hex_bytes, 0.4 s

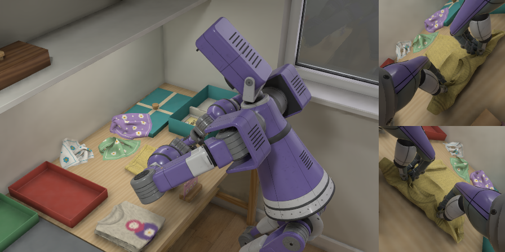R -19 1258 1606, 9 100 -3, -96 10 28, 0, tips 15 37 125, 21 52 126, 4 49 126, -12 52 122. L -91 1257 1495, 6 99 -8, 66 -10 -74, 3, tips 15 -36 125, 21 -54 126, 4 -53 127, -12 -49 122. Base. Camera 1281, 0 55 83, 100 0 0

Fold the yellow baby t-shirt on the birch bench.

8067EA80F7E07EE801FFF80C8A87C57FA7A37E58097CA7E47FF7D88018048138028297FD801FFF82170679B7EE8997B98068567CE800800800800800800
